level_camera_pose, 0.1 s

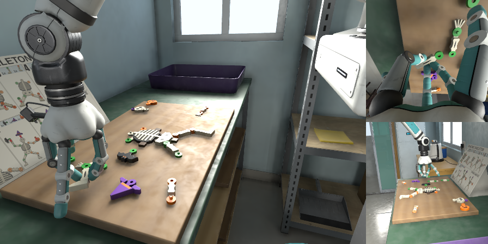R -204 263 373, 0 100 0, 94 0 35, 13, tips 0 -15 146, 102 -34 137, 8 12 146, -7 11 147, -102 -33 138. Base. Camera 325, -1 39 92, 100 4 0
R449566343500600500594500535013t500500500i500500500m500500500r500500500l500500500 B500500500

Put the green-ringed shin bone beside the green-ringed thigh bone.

R461563349500600500584500555000t500504498i499500500m498497498r502497498l496499496
